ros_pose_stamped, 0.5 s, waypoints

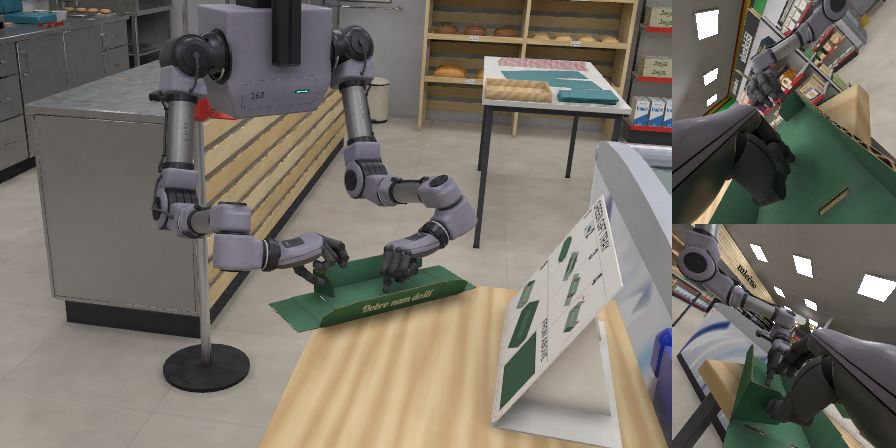R 489 -108 62, 12 66 -74, 13 73 67, 42, tips 15 18 124, 23 75 126, 5 75 125, -11 40 66, -27 38 59. L 533 17 13, 18 -45 -87, 11 89 -44, 0, tips 21 -44 80, 21 -50 125, 5 -43 74, -11 -40 66, -27 -38 60. Base. Camera 1658 -868 693, -78 51 -35, 54 84 3
right_pose: {position: {x: 0.4890, y: -0.1081, z: 0.0623}, orientation: {x: 0.080, y: 0.929, z: 0.359, w: 0.033}}
right_gripper: {position: 0.0419}
right_thumb: {thumb_x: 0.0152, thumb_y: 0.0184, thumb_z: 0.1241}
right_index: {index_x: 0.0230, index_y: 0.0754, index_z: 0.1257}
right_middle: {middle_x: 0.0050, middle_y: 0.0750, middle_z: 0.1255}
right_ring: {ring_x: -0.0113, ring_y: 0.0403, ring_z: 0.0661}
right_little: {little_x: -0.0270, little_y: 0.0376, little_z: 0.0592}
left_pose: {position: {x: 0.5325, y: 0.0166, z: 0.0130}, orientation: {x: 0.034, y: 0.967, z: -0.232, w: 0.101}}
left_gripper: {position: 0.0000}
left_thumb: {thumb_x: 0.0212, thumb_y: -0.0442, thumb_z: 0.0805}
left_index: {index_x: 0.0206, index_y: -0.0499, index_z: 0.1253}
left_middle: {middle_x: 0.0050, middle_y: -0.0434, middle_z: 0.0743}
left_ring: {ring_x: -0.0113, ring_y: -0.0398, ring_z: 0.0663}
left_little: {little_x: -0.0270, little_y: -0.0376, little_z: 0.0597}
base: {forward: 0.0000, left: 0.0000, turn_left: 0.000}

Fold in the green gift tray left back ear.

right_pose: {position: {x: 0.4834, y: -0.0889, z: 0.0582}, orientation: {x: 0.051, y: 0.932, z: 0.357, w: 0.018}}
right_gripper: {position: 0.0415}
right_thumb: {thumb_x: 0.0151, thumb_y: 0.0189, thumb_z: 0.1238}
right_index: {index_x: 0.0231, index_y: 0.0748, index_z: 0.1255}
right_middle: {middle_x: 0.0050, middle_y: 0.0748, middle_z: 0.1255}
right_ring: {ring_x: -0.0114, ring_y: 0.0403, ring_z: 0.0663}
right_little: {little_x: -0.0271, little_y: 0.0372, little_z: 0.0601}
left_pose: {position: {x: 0.5290, y: 0.0170, z: 0.0058}, orientation: {x: 0.030, y: 0.967, z: -0.231, w: 0.099}}
left_thumb: {thumb_x: 0.0206, thumb_y: -0.0440, thumb_z: 0.0807}
left_index: {index_x: 0.0206, index_y: -0.0534, index_z: 0.1262}
left_middle: {middle_x: 0.0050, middle_y: -0.0434, middle_z: 0.0746}
left_ring: {ring_x: -0.0112, ring_y: -0.0398, ring_z: 0.0662}
left_little: {little_x: -0.0270, little_y: -0.0377, little_z: 0.0596}
base: {forward: 0.0003, left: 0.0002, turn_left: 0.000}
